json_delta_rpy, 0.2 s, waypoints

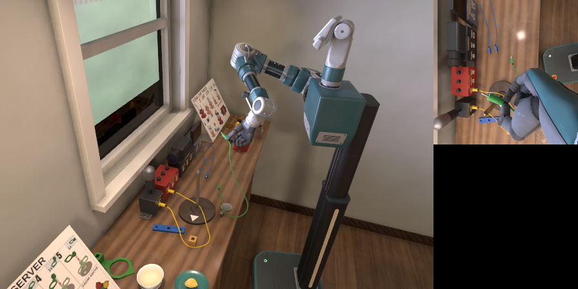R 422 41 348, 77 32 -55, -26 -63 -73, 0, tips 17 37 106, 19 54 107, 6 44 67, -10 42 60, -22 40 54. Base. Camera 409 1136 1006, 4 -85 -52, -99 -8 6

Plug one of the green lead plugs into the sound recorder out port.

{"arm": {"position": {"x": 10.6, "y": -17.9, "z": -52.3}, "rotation": {"roll": -0.6, "pitch": 0.4, "yaw": 2.4}, "thumb": {"thumb_x": 0.8, "thumb_y": 2.7, "thumb_z": -1.7}, "index": {"index_x": 0.7, "index_y": -2.1, "index_z": -1.2}, "middle": {"middle_x": 0.0, "middle_y": 0.0, "middle_z": -1.5}, "ring": {"ring_x": -0.1, "ring_y": 0.0, "ring_z": -0.1}, "little": {"little_x": 0.4, "little_y": 0.0, "little_z": 0.0}}, "base": {"forward": -0.1, "left": 0.0, "turn_left": 0.0}}
